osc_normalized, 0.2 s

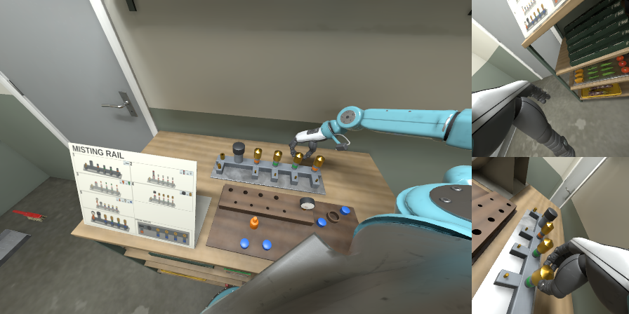R 388 -499 973, -1 -1 -100, 88 48 -1, 26, tips 15 26 124, 24 67 125, 6 66 125. L 150 400 753, 0 0 -100, -100 0 0, 96, tips 15 12 123, 21 -106 124, 4 -106 125. Base. Head -30 46. Camera 117 -40 1431, 61 -35 -71, -50 -87 0

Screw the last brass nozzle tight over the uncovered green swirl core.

[0.001, 0.004, -0.001, -0.001, 0.007, -0.350, 0.78, 0.000, 0.000, 0.000, 0.000, 0.000, 0.000, 0.000, 0.000, 0.000, 0.000, 0.000, 0.000, 0.000, 0.000, 0.000, -1.00, 0.000, 0.000, 0.000, 0.000, 0.000, 0.000, 0.000, 0.000, 0.000, 0.000, 0.000, 0.000, 0.000, 0.000]
